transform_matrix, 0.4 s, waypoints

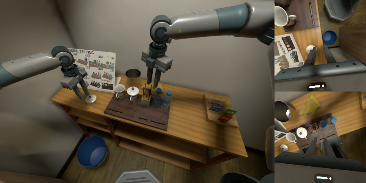R 537 -111 262, 1 0 -100, -78 -63 -1, 30. L 579 284 148, -2 -1 -100, -93 36 1, 36. Base. Camera 135 -4 654, 67 -5 -74, -7 -100 0
right matrix: 0.629 -0.777 0.007 0.537 -0.777 -0.629 0.005 -0.111 0.001 -0.009 -1.000 0.262; gripper: 0.030
left matrix: -0.360 -0.933 -0.016 0.579 -0.933 0.360 -0.006 0.284 0.011 0.013 -1.000 0.148; gripper: 0.036
base: 0.000 0.000 0.000

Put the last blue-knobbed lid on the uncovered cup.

right matrix: 0.629 -0.777 -0.003 0.422 -0.777 -0.629 0.000 -0.241 -0.002 0.002 -1.000 0.278
left matrix: -0.361 -0.933 -0.002 0.672 -0.933 0.361 -0.003 0.322 0.003 0.001 -1.000 0.070
